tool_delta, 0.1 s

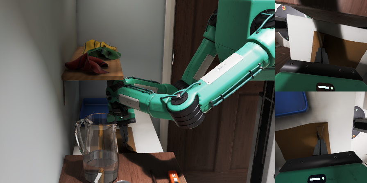R -50 571 1300, 17 98 2, 98 -17 10, 2. L -40 571 1167, 17 99 1, -98 17 -11, 2. Base. Camera 618, 1 30 96, 100 -2 0

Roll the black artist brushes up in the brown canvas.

R500494501494500500501 L500506500506500500501 B500500500
